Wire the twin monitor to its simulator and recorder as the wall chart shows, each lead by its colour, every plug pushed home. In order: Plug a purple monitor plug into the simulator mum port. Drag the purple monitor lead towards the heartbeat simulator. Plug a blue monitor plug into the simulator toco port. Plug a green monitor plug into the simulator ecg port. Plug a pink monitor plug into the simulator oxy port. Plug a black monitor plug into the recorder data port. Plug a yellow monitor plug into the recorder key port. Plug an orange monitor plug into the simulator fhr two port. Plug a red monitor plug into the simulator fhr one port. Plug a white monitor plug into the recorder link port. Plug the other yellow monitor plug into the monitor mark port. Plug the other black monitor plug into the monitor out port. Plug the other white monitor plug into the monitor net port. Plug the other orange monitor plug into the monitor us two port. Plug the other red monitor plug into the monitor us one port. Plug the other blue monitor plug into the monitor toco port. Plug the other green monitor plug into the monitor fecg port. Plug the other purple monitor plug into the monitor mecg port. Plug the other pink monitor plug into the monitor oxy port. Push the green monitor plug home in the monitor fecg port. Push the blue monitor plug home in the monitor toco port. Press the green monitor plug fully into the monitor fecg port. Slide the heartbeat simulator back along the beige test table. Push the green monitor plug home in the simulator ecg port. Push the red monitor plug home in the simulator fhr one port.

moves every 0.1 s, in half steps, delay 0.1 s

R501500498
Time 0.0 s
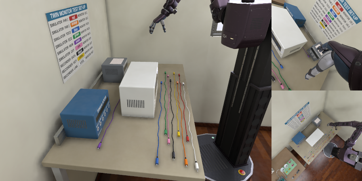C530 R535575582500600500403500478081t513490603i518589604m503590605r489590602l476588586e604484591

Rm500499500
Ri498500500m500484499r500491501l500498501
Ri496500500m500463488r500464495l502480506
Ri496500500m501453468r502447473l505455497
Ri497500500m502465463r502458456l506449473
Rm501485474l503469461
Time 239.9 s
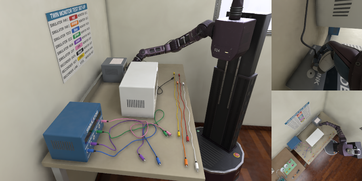C530 R475657592427568513486504401004t517528589i515551592m505537553r491535548l481534543e572611613

hold
Rt500498500m500500501r500500501l501500501
Rt499499501m500499505r500500503l501499503
Rt498500501m500498506
Rm500499506r500499505l500499504
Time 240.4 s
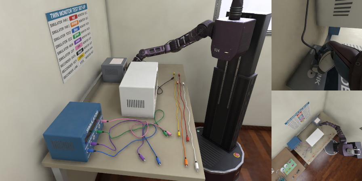C530 R474657592427568513486504401009t516524590i514555592m505536557r492534550l482533546e572611613

R501496498m500500505l500500503
R501486498t499500500m500501503r500500504l500500503e499488509
R504472498m500501502r500500502
R514460498
R521454495r500500501
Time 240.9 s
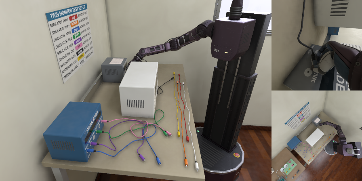C530 R475652593428568513486504401009t515524590i514555592m505537562r492534555l482533549e573608617

R523458495
R522466493
R513482495
hold
hold
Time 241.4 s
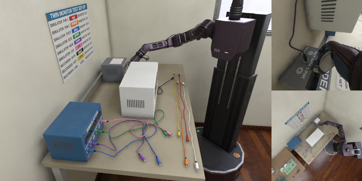C530 R479646592427568513486504401009t515524590i514555592m505537562r492534555l482533550e577604621

R501500498
hold
hold
Re506530485
R501498498e507550473
R502498497t500498500i500502499e506552467
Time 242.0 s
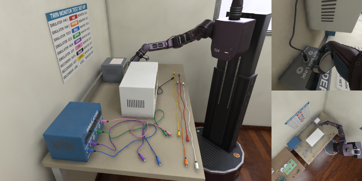C530 R479646592427568513486504401009t515524590i514555592m505537562r492534555l482533550e578609619

R505484489499494502500e504530481
R512468479499488502500e502504497
R519448469500482500500
R525432459500476500500
R528418446500468500500
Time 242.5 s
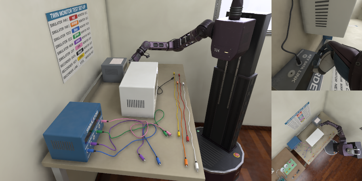C530 R483636586426567504498503400012t515522590i514557591m505537562r492534555l482533550e578610618

R532410434500464500500
R533408423500462500500
R533414413498460499500
R532426403497460500500
R531438394497462500500e457460494
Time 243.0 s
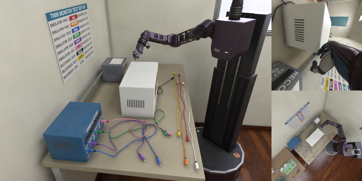C530 R491614565429567479531503405012t515522590i514557591m505537562r492534555l482533550e572601619

R529450386498466499500e450458487
R528462380498468499500
R525472383497470500500
R520480392497472500500
R519484398497474500500e446486455
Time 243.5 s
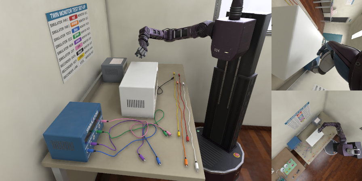C530 R499605536438567460556502417012t515522590i514557591m505537562r492534555l482533550e558589614

R516484394497474500500e445526429
R518484381497472500500e440540408
R520484372499470502500e440536394
R520486372500470500500e447526389
R523488374498470499500e453506393
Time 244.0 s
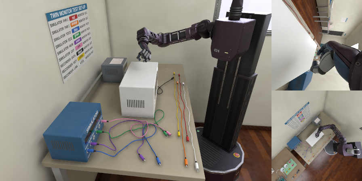C530 R504602506450567445575502434012t515522590i514557591m505537562r492534555l482533550e544596591

R526490376497472500500e461490403
R529494376499474502500e468486404
R532498378499478502500
R540504379498482499500
R546512383498484499500
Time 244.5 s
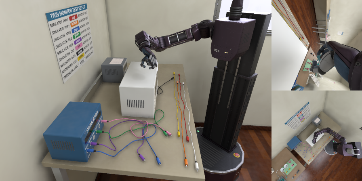C530 R512601473463567435588501452012t515522590i514557591m505537562r492534555l482533550e537594564

R552520385497488500500
R556530390497492500500
R560544398497494500500
R563556407
R566572417e528532446
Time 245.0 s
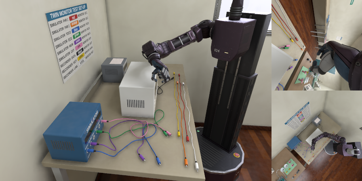C530 R526610446469566431591501459012t515522590i514557591m505537562r492534555l482533550e541599541

R565584429498500499500
R562598441
R557604450
R552604458499498502500
R544598465
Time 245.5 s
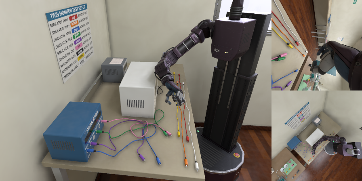C530 R541634430470566431592500460012t515522590i514557591m505537562r492534555l482533550e551610531

R534586473498496499500
R527570480
R520552485500498500500
R514534490
R508516496500498500500
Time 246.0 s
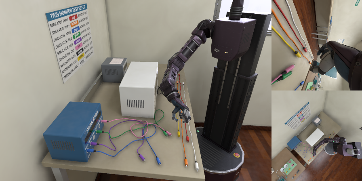C530 R548651425472565430593500463012t515522590i514557591m505537562r492534555l482533550e559615525

hold
hold
R501498498
hold
R501504498
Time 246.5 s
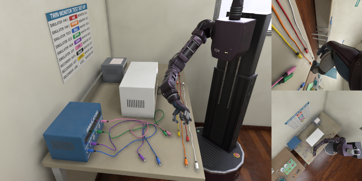C530 R548652425473565429593499463012t515522590i514557591m505537562r492534555l482533550e559615524

R500518497
R498536496
R496550495500500503500
R496556495
R498548496502502501500
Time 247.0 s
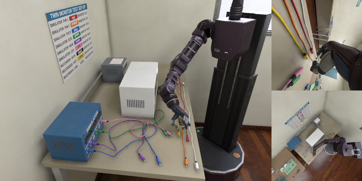C530 R546661424472565429593500463012t515522590i514557591m505537562r492534555l482533550e563616519

R500536500
R495520504
R491510506
R492508504e494488491
R494510501e497488490
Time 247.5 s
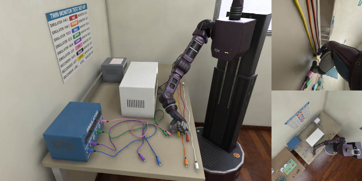C530 R545667424472566430593500463012t515522590i514557591m505537562r492534555l482533550e565614515

Re500492493
hold
R502500501i500499501
hold
hold
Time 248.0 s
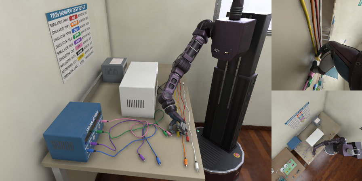C530 R544668424472566430593500463012t514522590i514557592m505537562r492534555l482533550e565613515

Rt500505500i500494500
hold
Ri501494499
Ri501494499
Ri501494499
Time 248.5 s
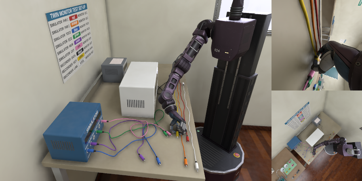C530 R544668424472566430593500463005t514527590i515552592m505537562r492534555l482533550e565613515

Rt500501500i500497500
Rt501503498i501494497r500500499
Rt502512494i503486492m500500497r500500498l501500498
Rt503519489i505480486r500500497
hold
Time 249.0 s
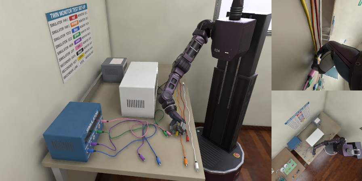C530 R544668424472566430593500463003t515528590i515550592m505537560r492534554l482533548e565613515

R500496500t502519489m500500497r500500498l501500498
R500484500i505480486r500500498
R500468500m500500497r500500498l500500498e474498526
R503454500t501514492i503484490m500500497r500500498l500500498
R504450501t500510495i502488493r500500498
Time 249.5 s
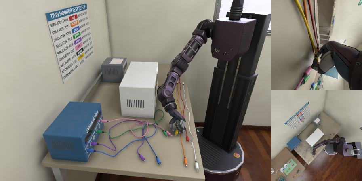C530 R544662424471566430593501463002t515528590i515549593m505537556r492533551l482533545e561613519

R504456501t500509496i502489494m500500498r500500498l500501498
R503468500m500500498r500501498
R503482500t503508497m500501498
R503494500
hold
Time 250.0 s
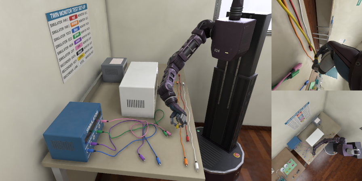C530 R544656424472566430593500463003t515528590i515549593m505538553r492534548l482534544e558612522

Rt502509495r500501499l500501499
hold
hold
R504500501
Rt500510496r499501499
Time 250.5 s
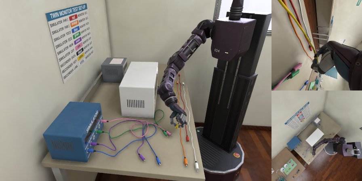C530 R544656424472566430593500463003t516528590i515548593m505538552r492535547l482535543e558612522

hold
hold
hold
R503498520500504500500
R504498542500508503500
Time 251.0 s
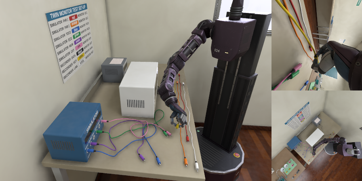C530 R545656425471566430592500462003t515528590i515548593m505538552r491536547l482535543e557613524

R507498569500512503500
R510498586502516501500
R512496604502520501500t501511494i502488492
R513496617500522503500t502514493i503486491
R516496626502524501500t502515492i502485489
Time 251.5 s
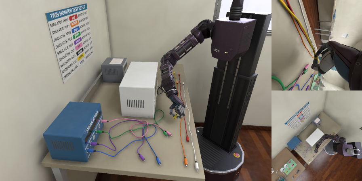C530 R545655449459566437585503448002t514529590i518548592m505538552r491536547l482535543e549616553

R513496630502524501500t503517491i501483488
R512494629502526501500t503519489i503481486
R512496629503526502500t504520488i504481485
R510496627503526502500
R510498627503526502500
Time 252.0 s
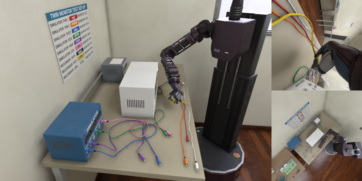C530 R548654484445566449571505430002t515528590i515548593m505538552r491536547l482535543e555617587

R509498629503526502500
R509498629503526502500
R509498629503526502500e558444608
R509498626503526502500e557430597
R506498609503524502500e543424577
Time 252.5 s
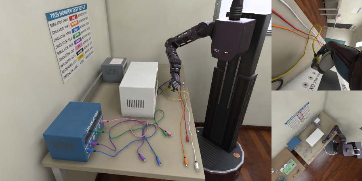C530 R549653518434566464554508416002t517529590i515548592m505538552r491536547l482535543e568603615

R502500590503520502500e537434558
R499500578504518501500e542448547
R494500581504520501500e555456544
R487500584506522502500e575470546
R481502589506522502500e595484543
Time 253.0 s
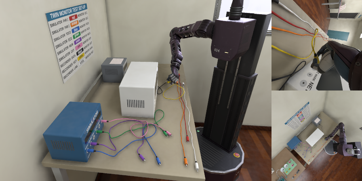C530 R549653540429567476540510409002t517529590i515548592m505538552r491536547l482535543e580590629

R469500586505522503500t500519488e609506533
R458500580505522503500e605520521
R452498574503522502500e587526508
R434498573504524501500t500518489i504482487e545514502
R409498573506528502500t499514492i503485490e510514497
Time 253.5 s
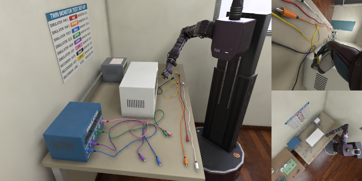C530 R538652561425566492522513403002t516529590i515548592m505538552r491536547l482535543e601592634

R389496566506528502500t499509495i502489494m500500499r500501499l500501500e486530488
R382496556506528499500t499511494i502488492r500501500e476552478
R377496545506526499500t501514492i503486490e452546474
R375496539504526501500t502516491i503484489m500500501e428524473
R375496534504524501500t503517490i503482487l500499500e415502474
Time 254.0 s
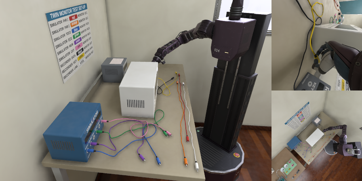C530 R507651575426566512499517401002t513529589i515548592m505538552r491537547l481536542e591600629

R380496530506522499500t504519488i504481485e412492472
R401508523503516500500t504519489
R421522518502510501500
R445528512502506501500
R463524508
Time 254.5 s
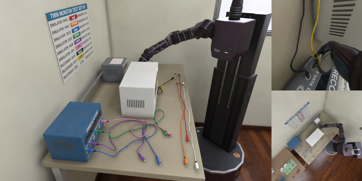C530 R484655581428566522487518403001t513529589i516548592m505538553r491537547l481535542e572597622

R480516503
Rt504518490i504481486
Rt504513493i503485490m500500499
Rt503508496i502490493r500500499l500501500
Ri502490494
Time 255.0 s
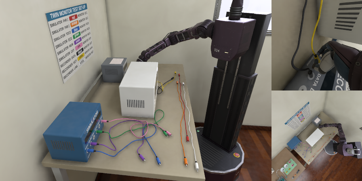C530 R481657582428566522487519403002t514529589i516548592m505538552r491537547l481535542e570598620

Rl501500500
R502500497m500500501
R501500496
hold
hold
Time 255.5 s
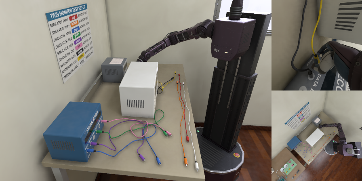C530 R481657582428566522487519403002t515528590i515548592m505538553r491537546l482535542e570598620

hold
R501498496500502490500
R501498496498504482500
R500498497497506473500t502510496i502490494r500500501
R498498499495506469500t502509496
R498496496495504472500
